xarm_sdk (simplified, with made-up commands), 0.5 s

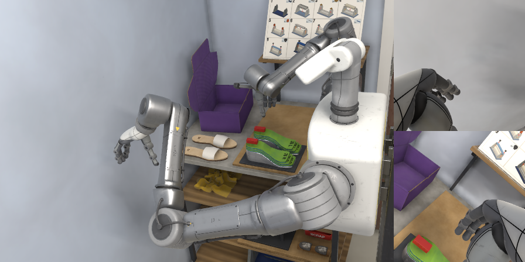R 418 -534 237, -3 -2 -100, -1 -100 2, 59, tips 12 13 134, 25 89 135, 6 88 135, -11 89 131. L 673 35 354, 0 0 -100, -100 0 0, 104, tips 9 10 133, 25 -112 135, 6 -113 135, -11 -113 131. Base. Camera -33 951 1119, 40 -75 -52, -91 -38 -14
right.set_servo_cartesian([417.5, -534.0, 237.1, 178.9, 1.5, -0.5])
right.set_gripper_position(483)
right.move_thumb(12.5, 13.4, 133.8)
right.move_index(25.1, 88.8, 135.1)
right.move_middle(6.3, 88.3, 135.0)
right.move_ring(-11.0, 89.0, 131.1)
left.set_servo_cartesian([673.4, 35.3, 353.7, 179.9, 0.1, -90.0])
left.set_gripper_position(850)
left.move_thumb(8.8, 9.9, 133.1)
left.move_index(24.9, -112.5, 134.8)
left.move_middle(6.5, -112.6, 135.3)
left.move_ring(-11.4, -113.3, 131.3)
base.move(0.0, 0.0, 0.0)

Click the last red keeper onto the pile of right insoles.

finish()
